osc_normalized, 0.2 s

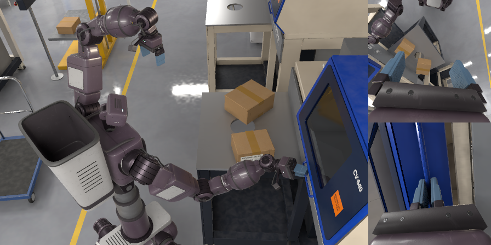R 591 -660 280, 22 -93 30, 24 -24 -94, 10. L 316 -30 709, 0 0 -100, 0 100 0, 94. Camera -342 -1117 1500, 43 59 -68, 76 -64 -8

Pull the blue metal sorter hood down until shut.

[0.014, -0.012, -0.022, 0.000, 0.000, 0.000, 0.99, 0.000, 0.000, 0.000, 0.000, 0.000, 0.000, -1.00]
